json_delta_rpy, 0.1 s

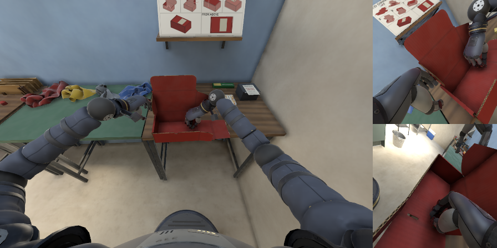R 579 -28 886, 1 -1 -100, 0 100 -1, 0, tips 13 40 122, 20 51 123, 5 52 124, -12 49 121, -27 51 109. L 554 193 1016, 29 -11 -95, -88 36 -31, 38, tips 15 -20 124, 21 -73 126, 4 -73 126, -13 -74 121, -28 -75 109. Base. Head 1 49. Camera 124 2 1426, 66 1 -75, 1 -100 0

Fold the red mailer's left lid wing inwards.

{"left": {"position": {"x": 2.3, "y": -12.4, "z": 0.9}, "rotation": {"roll": -0.7, "pitch": -2.6, "yaw": 2.4}, "grip": 0.39, "index": {"index_x": 0.9, "index_y": -0.5, "index_z": -0.5}}}
